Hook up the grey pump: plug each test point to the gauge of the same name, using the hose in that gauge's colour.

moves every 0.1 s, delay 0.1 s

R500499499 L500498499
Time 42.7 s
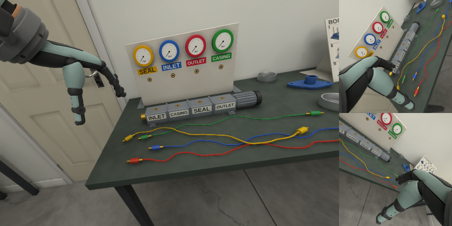C531 R560513266500600500538500593081t513490603i518589604m503590605e607502208 L469526305500600500462500408081t513510603i518411604m503410605e394517277 E525510

R500497498 L500497498
R499492497e499494497 L499493497e500495500
R499488497501500500500e498487494 L499487497501500500500e500489498
R499484496e498483493 L499483496e499483496
R499481496e498480493 L499481496e498479495
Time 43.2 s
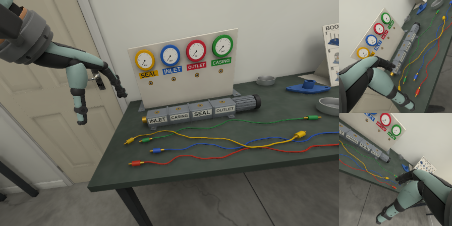C530 R560513268500600501538499592081t513490603i518589604m503590605e607503208 L470527306500600500462500408081t513510603i518411604m503410605e395519279 E525510

R500477498e497476492 L500477497e499475494
R500474499e495474492 L500474499e500474495
R500475499501500499500e495475493 L500474499501500499500e500475495
R500477499e496476494 L500477499e499475495
R500477499e497476494 L500477499e500474495
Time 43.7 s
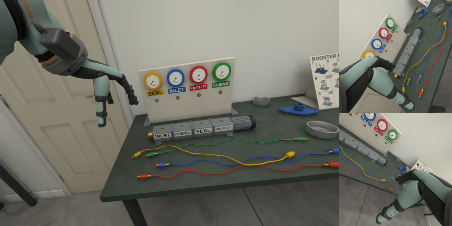C526 R565517277501600501539498592081t513490603i518589604m503590605e609504212 L475531317501600501461501408081t513510603i518411604m503410605e399521287 E525510

R500478498e497476494 L500477499e500473494
R500479498e497477494 L500478498e500474494
R501479499e496477494 L501479499e500476495
R501479500e497478495 L500480499e501477496
R500479500e497478495 L500479499e500476496
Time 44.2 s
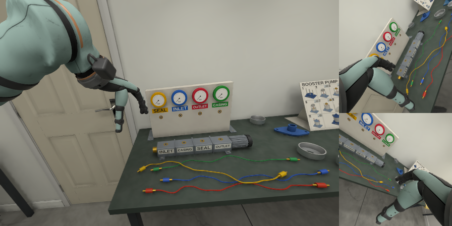C522 R569522286501600501540498592081t513490603i518589604m503590605e610507217 L479536326501600501460501408081t513510603i518411604m503410605e403523293 E525510

R500480499e497478495 L500479499500500500500e500476496
R500479499e497478495 L500478499e501476496
R500479499e496478496 L500479499e501477496
R501479499e496479496 L501479499e501478497
R501479499e497480497 L501479499e501479498
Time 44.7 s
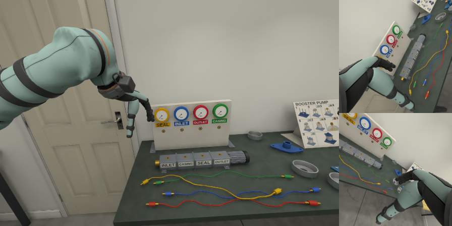C519 R573525294501600501540498592081t513490603i518589604m503590605e612509221 L483539335501600501460501409081t513510603i518411604m503410605e406525299 E525510

R500480499e497479497 L500480499e501479497
R500480499500500501500e496478497 L500480499e501478497
R500479499e496478497 L500479499e502478497
R500480499500500500500e496479498 L500479499500500500500e501479498
R501479499e496479498 L500479499e502479498
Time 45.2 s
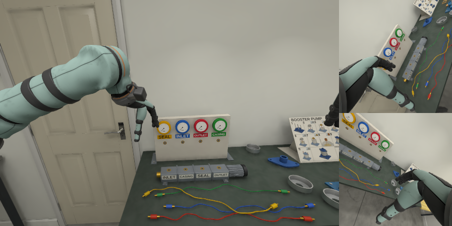C516 R576528300500600501540499591081t513490603i518589604m503590605e613511226 L486542342500600501459501409081t513510603i518411604m503410605e410527304 E525510

R501480500e497480498 L501480500e502480498
R500480500e497480498 L500480500e502480499
R500480499e497479498 L500479499500500500500e501480498
R500480499e497479498 L500480499e501479498
R501479499500500500500e497480499 L500479499e502480499
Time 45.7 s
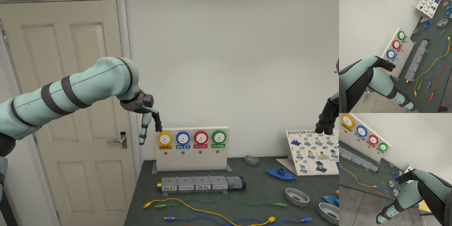C514 R579530306500600501540499591081t513490603i518589604m503590605e613511229 L489543348500600500459501409081t513510603i518411604m503410605e412528308 E525510

R501480499e497480499 L500480499e502481500
R500482499e498480499 L501482499500500500500e501481500
R500484500e499480499 L501484500e501481499
R501487500500500500500e499484499 L500487499e500484500
R501491499e500490500 L500491499500500500500e501491501
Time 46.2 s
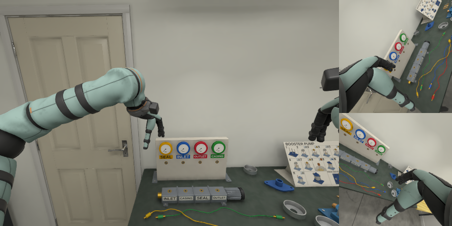C512 R581533311500600500541500591081t513490603i518589604m503590605e614513232 L491547352500600500459500409081t513510603i518411604m503410605e414529312 E525510

Re499496500
hold
R500498499
hold
hold
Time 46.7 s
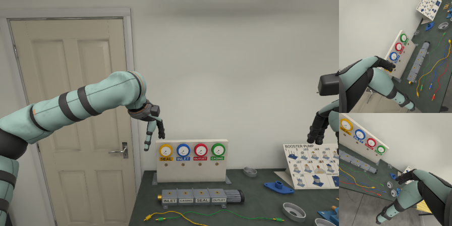C512 R581533311500600500541500591081t513490603i518589604m503590605e614512232 L491547353500600500459500409081t513510603i518411604m503410605e415530312 E525510

hold
B503499503
B510495509
B519491518
B529487526
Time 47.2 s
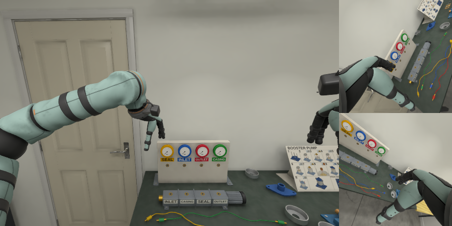C512 R581533312501600501541499591081t513490603i518589604m503590605e616513234 L492547353501600501459501409081t513510603i518411604m503410605e417530315 E525510

B537484533
B545481539
B551478545
B555476550
B559475553
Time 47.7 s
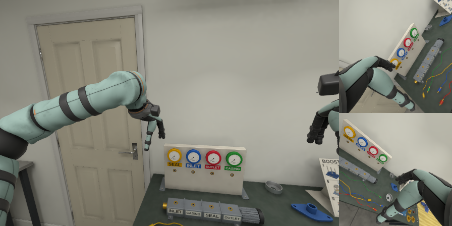C512 R581533312500600500541500591081t513490603i518589604m503590605e614513233 L491547353500600500459500409081t513510603i518411604m503410605e414530313 E525510

L499498499 B561475554
B561475555
B560475554
B558476552
B554477549
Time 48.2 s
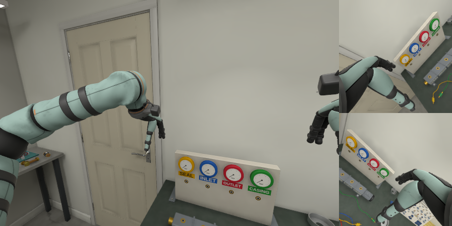C512 R581533311500600500541500591081t513490603i518589604m503590605e613512232 L491547353500600500459500409081t513510603i518411604m503410605e414530312 E525510

B549479544
B542482537
B534485531
B526489523
B517492515
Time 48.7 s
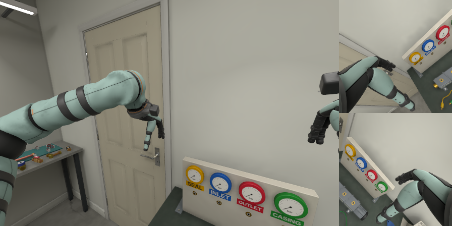C512 R581533311500600500541500591081t513490603i518589604m503590605e613512231 L491547352500600500459500409081t513510603i518411604m503410605e413529311 E525510

B508496507
hold
hold
hold
hold
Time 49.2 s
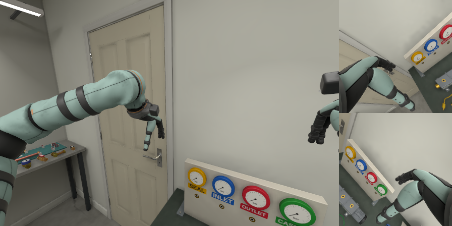C512 R581533311500600501541499591081t513490603i518589604m503590605e615512233 L491546352500600500459501409081t513510603i518411604m503410605e415530313 E525510

hold
hold
hold
hold
L498497496500500500500
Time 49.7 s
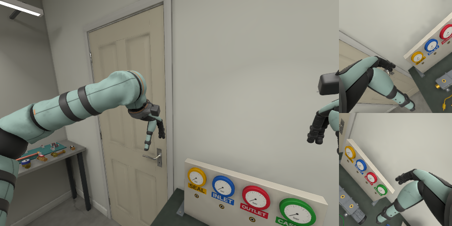C512 R581533311500600500541500591081t513490603i518589604m503590605e614512232 L491547352500600500459500409081t513510603i518411604m503410605e414530312 E525510

L499498497 E499501
R500499499 E488514
E466541
L501499500 E439575
E417601
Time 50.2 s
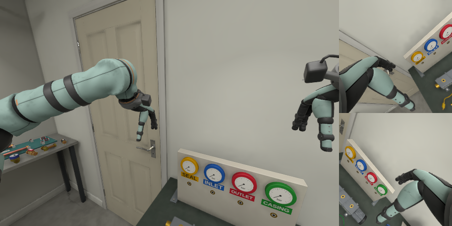C520 R571530320500600500529500596081t513490603i518589604m503590605e613509245 L477544350500600500470500404081t513510603i518411604m503410605e405526301 E518518

E409611
E416601
E439573
hold
hold
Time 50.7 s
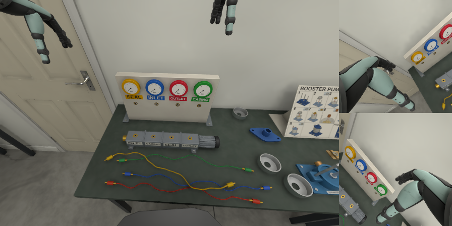C548 R530519340500600501491499600081t513490603i518589604m503590605e598498287 L432533332500600500509500400081t513510603i518411604m503410605e385516260 E495546

hold
hold
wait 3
Lm500501500
Li498500500m500513500
Li497500500m500540488
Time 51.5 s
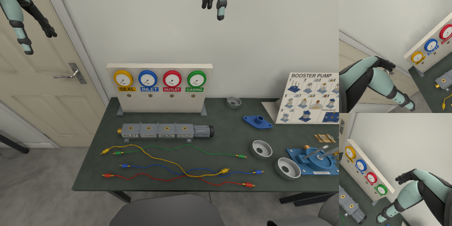C549 R528519341500600500489500599081t513490603i518589604m503590605e597498289 L430532331500600500511500401081t513510603i518411604m503411605e384515258 E494547

Li496500500m501547471
Li497500500m502536460
Li498500500m502516469
hold
Lm500501494
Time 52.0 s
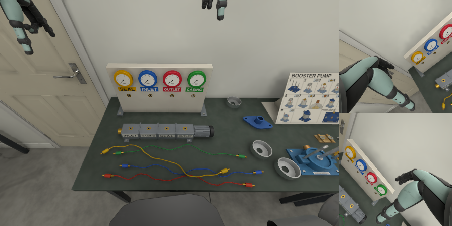C549 R528519341500600500489500599081t513490603i518589604m503590605e597498289 L430532331500600500511500401061t513510603i513411604m505463566e384515258 E494547

hold
Rm500499500 Lm500500499
Ri498500500m500487500
Ri497500500m500460488
Ri496500500m501453471
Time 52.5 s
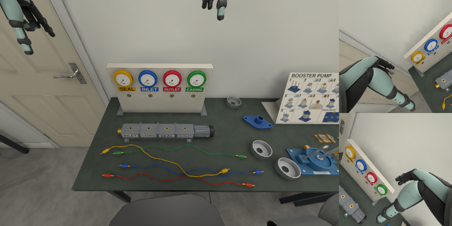C549 R528519341500600500489500599079t513490603i516589604m503573604e597498289 L430532331500600500511500401061t513511603i513411604m505463562e384515258 E494547

Ri497500500m502464460
Rm502484468
Ri499500500
hold
hold
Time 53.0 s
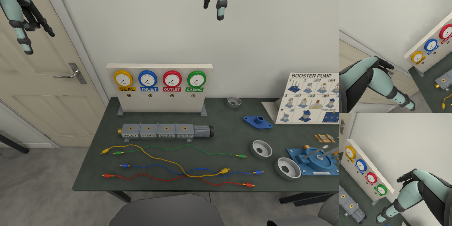C549 R528519341500600500489500599061t513490603i513589604m505537563e597498289 L430532331500600500511500401061t513511603i513411604m505463562e384515258 E494547

L501499499
L501504503500502503500
L502512509499504507500
L504521515498507512500e506511523
L507531521497510516500e508520532
L510541526496513519500e512526538
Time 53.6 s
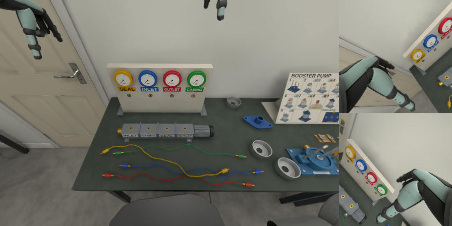C549 R528519341500600501489499599061t513490603i513589604m505537562e597498289 L431540337486599498502498400061t513511603i513411604m505463562e387520268 E494547

L513550528496516520500e514538541
L516559527495518521500e517550542
L519569524495519520500e521562539
L522576519495520519500e524576532
L524580510495518517500e529589522
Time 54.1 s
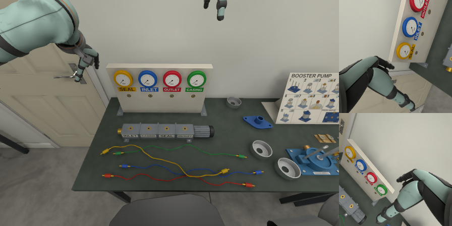C549 R528519341500600501489499599061t513490603i513589604m505537562e597498288 L437569350453588498476485404061t513511603i513411604m505463562e394541285 E494547

L521581502495512513500e532595508
L513574497499502509500e536594492
L503559495506489506500e540589480
L493539493513477502500e542576473
L484524489516470500500e542561471
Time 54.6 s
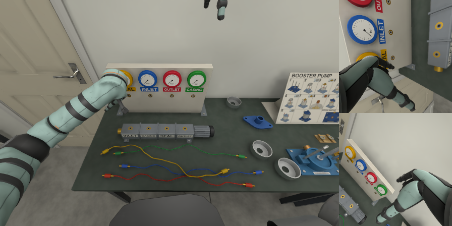C549 R529519340500600500489500599061t513490603i513589604m505537562e597498288 L444609353435576500471475408061t513511603i513411604m505463562e412590286 E494547

L477518484514467501500e540548470
L473519476511467503500e538538470
L472520469507467504500e535531470
L473519465504470505500e532524473
L477517465501474506500e528518476
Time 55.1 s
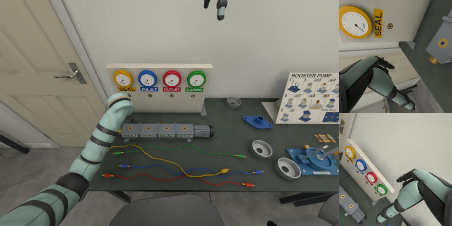C549 R528519340500600500489500599061t513490603i513589604m505537562e596498289 L431623340441577476535497406061t513511603i513411604m505463562e437618267 E494547

L482514468499478506500e523512481
L487509474499484505500e517507486
L492505483499490504500e510504491
L497501492500495502500
L499499497
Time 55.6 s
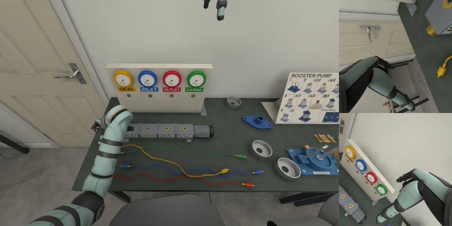C549 R528519341500600501489499599061t513490603i513589604m505537562e596498289 L424629326445572457562500421061t513511603i513411604m505463562e445622260 E494547

L499499499500500500500
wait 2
L500498499
hold
L500497499
L500497498
hold
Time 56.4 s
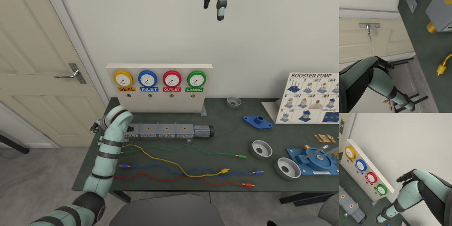C549 R528519341500600500489500599061t513490603i513589604m505537562e596498289 L424629326445572457562500421061t513511603i513411604m505463562e445622260 E494547

hold
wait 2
R497500499500499501500
R493503501500498503500
R488507503500497506500
R482510503500496509500e500508507
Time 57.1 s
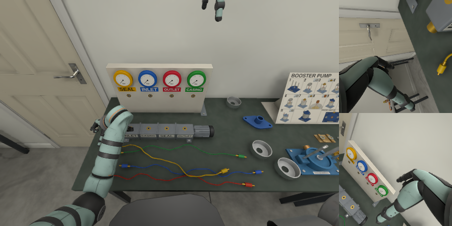C549 R526520341497600500487499599061t513490603i513589604m505537562e597500291 L424629326445572457562500421061t513511603i513411604m505463562e445622260 E494547

R477513503499495512500e501509507
R472515502498494515500e501513511
R468516500497493519500e502516513
R464516496494493523500e503519513
R461515492491494528500e503523515
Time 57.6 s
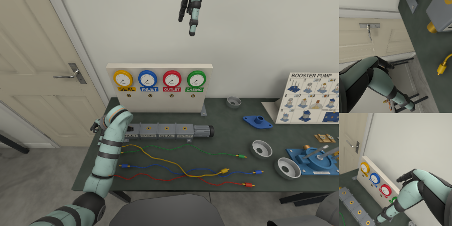C549 R513528343474596496478498598061t513490603i513589604m505537562e597505295 L424629326445572457562500421061t513511603i513411604m505463562e445622259 E494547

R459515488487495532500e504528516
R459512484481496536500e504531516
R461510482474498539500e504537517
R467506481466500542500e504543517
R475503483458502545500e505549515
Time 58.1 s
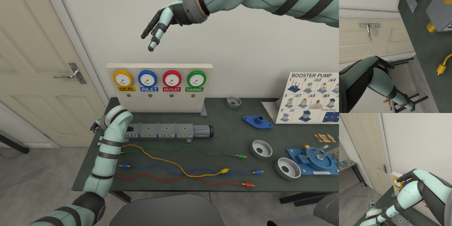C549 R487534334421550464467515593061t513490603i513589604m505537562e599524305 L424628326445572457562500421061t513511603i513411604m505463562e445622259 E494547

R486501490450504547500e507556512
R500500500443506548500e506563508 L500498499
R513503511439508548500
R527510521438509549500e508567495
R540521529438510550500e508570488
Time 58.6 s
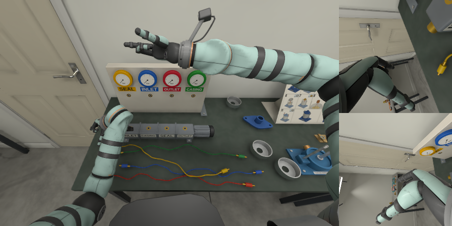C549 R486532335424437484441557557061t513490603i513589604m505537562e603555307 L424628325445572457562500421061t513511603i513411604m505463562e445622259 E494547

R551536532439512551500e508568481
R559553530441514551500e507565474
R564570522443517551500e506563466
R565584510446520550500e505560460
R563591495451523547500e503555455
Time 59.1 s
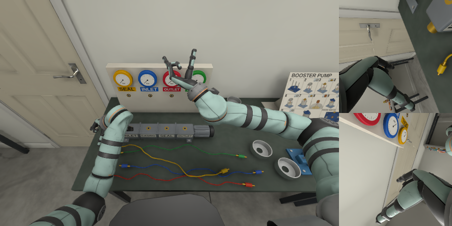C549 R520561354507439579406522526061t513489603i513589604m505537562e608589291 L424628326445572457562500421061t513511603i513411604m505463562e445622259 E494547

R559591480457526543500e502549451 L499499499
R554586467463528538500e500541449
R548577457468529533500e499534449
R542566452473529527500e497528451
R536555450477527521500e496522455
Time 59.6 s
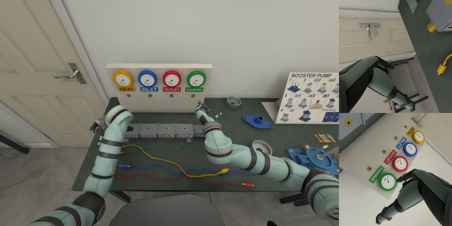C549 R552610339562528573426489567061t513489603i513589604m505537562e610609264 L423628326445572457562500422061t513511603i513411604m505463562e445622260 E494547

R529544451481525516500e496517459
R523533456485522512500e495513464
R518524463489518509500e495509470
R514517470492514506500e496507476
R509510478494510504500e496505484
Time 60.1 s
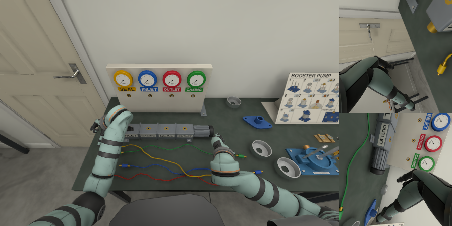C549 R566631315572561533461497592061t513489603i513589604m505537562e609615246 L423628326445572457562500421061t513511603i513411604m505463562e445622260 E494547

R504505488497506502500e497503491
R501501495e498501496
R500499498e499500499
Re499501500
hold
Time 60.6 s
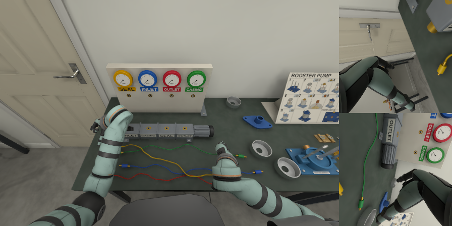C549 R568634311572564525468500595061t513489603i513589604m505537562e608616243 L423628326445572457562500421061t513511603i513411604m505463562e445622260 E494547

hold
hold
R499497499
R499497498
hold
